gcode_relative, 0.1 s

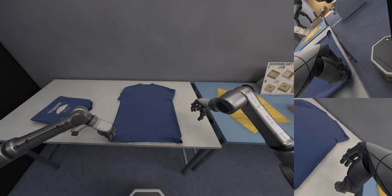R 533 -300 162, 0 1 -100, 100 8 0, 53, tips 13 16 134, 25 85 135, 6 85 135, -11 86 132. L 445 230 40, 0 -5 -100, 9 99 -5, 0, tips 18 -45 134, 27 -54 136, 8 -50 135, -11 -52 132. Base. Head 0 42. Camera 138 0 650, 74 0 -67, 0 -100 0

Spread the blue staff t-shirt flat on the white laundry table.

T1 G91 G1 X0.0 Y0.0 Z0.0 A0.0 B0.0 C0.0 S52.9
T2 G91 G1 X-4.1 Y0.7 Z-4.2 A0.9 B0.1 C0.0 S0.0
